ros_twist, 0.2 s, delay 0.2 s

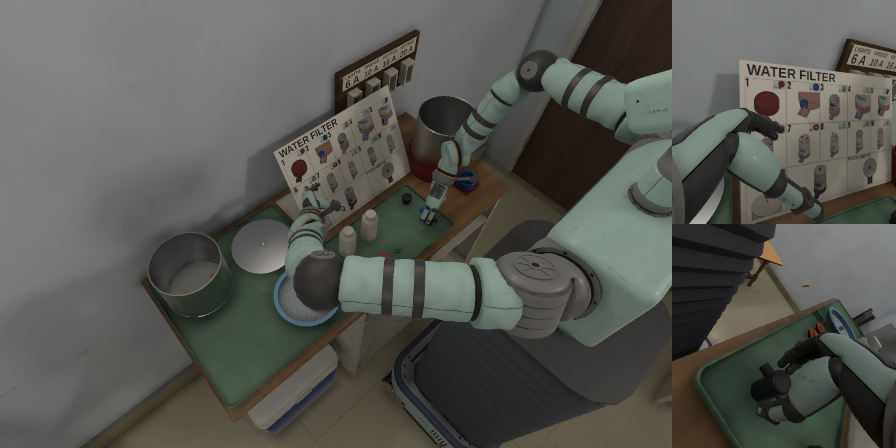R 380 -75 842, 0 0 -100, -23 97 0, 46, tips 13 10 104, 18 68 105, 3 69 105. L 545 186 997, 2 -82 -57, -100 -3 0, 81, tips 13 11 103, 18 -90 104, 3 -90 106. Base. Camera 37 614 1870, 41 -37 -83, -66 -75 0

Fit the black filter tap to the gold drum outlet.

right_twist: {linear: {x: 0.000, y: 0.000, z: 0.000}, angular: {x: 0.00, y: 0.00, z: 0.00}}
right_gripper: {position: 0.038}
right_thumb: {thumb_x: 0.000, thumb_y: 0.032, thumb_z: 0.002}
right_index: {index_x: 0.000, index_y: -0.026, index_z: 0.000}
right_middle: {middle_x: 0.000, middle_y: -0.023, middle_z: 0.001}
left_twist: {linear: {x: 0.000, y: 0.000, z: 0.000}, angular: {x: 0.00, y: 0.00, z: 0.00}}
left_gripper: {position: 0.081}
left_thumb: {thumb_x: 0.000, thumb_y: 0.000, thumb_z: 0.000}
left_index: {index_x: 0.000, index_y: 0.000, index_z: 0.000}
left_middle: {middle_x: 0.000, middle_y: 0.000, middle_z: 0.000}
cmd_vel: {linear: {x: 0.000, y: 0.000}, angular: {z: 0.00}}
